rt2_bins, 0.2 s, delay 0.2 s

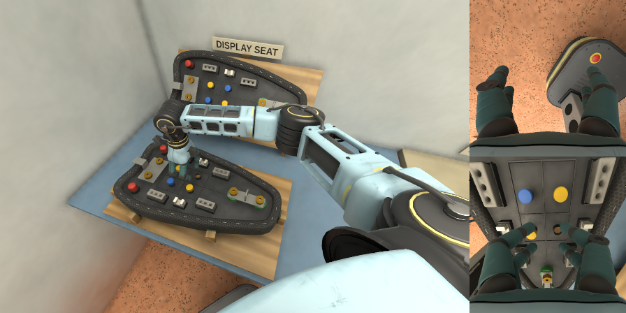R 527 -78 931, 1 0 -100, 65 -76 1, 35, tips 19 -26 131, 19 26 131, -19 26 131, -19 -26 131. L 64 319 485, 0 0 -100, 48 -88 0, 112, tips 19 66 131, 19 -66 131, -19 -66 131, -19 66 131. Base. Head -29 50. Camera 120 -35 1451, 56 -31 -77, -48 -88 0

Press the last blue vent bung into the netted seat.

0 122 85 134 127 128 83 173 128 128 128 128 128 128 128 128 128 128 128 128 128 128 128 128 128 128 0 128 128 128 128 128 128 128 128 128 128 128 128 128 128 128 128 128
